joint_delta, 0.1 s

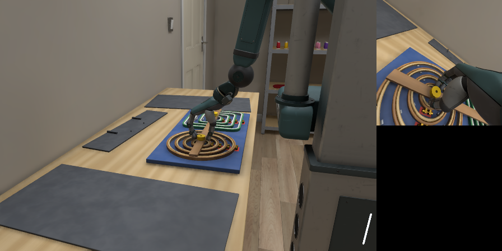R joints -82 32 137 -27 6, 102 431 50, -6 2 -100, 22 98 0, 33, tips 15 22 124, 21 70 125, 4 70 125. Torso joints 649. Base. Camera -752 250 400, 91 24 -34, 25 -97 0

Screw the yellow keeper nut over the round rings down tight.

R493500500494426500t500500500i500500500m500500500
